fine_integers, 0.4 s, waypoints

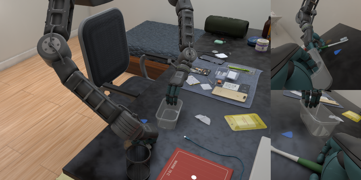R 419 -419 745, -23 17 -96, 58 81 1, 16, tips 18 25 106, 17 68 107, 6 43 74, -10 40 66. L 448 -177 795, 1 -36 -93, 0 93 -36, 35, tips 15 -21 124, 21 -72 125, 4 -72 125, -12 -73 122. Base. Camera 725 -1092 1467, -37 75 -54, 90 43 -2
41923,-41872,74536,-8751,-27235,-1380,1616,1818,2481,10572,1734,6846,10737,618,4349,7449,-978,4025,6593,44833,-17652,79522,-98,30809,-5701,3531,1509,-2144,12435,2095,-7161,12514,409,-7190,12536,-1243,-7262,12169,0,0,0

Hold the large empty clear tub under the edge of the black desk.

41824,-41754,74365,-8735,-27232,-1403,763,1699,3014,10598,1838,6091,10797,613,4358,7421,-993,3947,6602,44843,-17586,79557,-97,30810,-5696,2230,1519,-2870,12437,2093,-6487,12517,411,-6342,12543,-1244,-6411,12173,-5,1,0
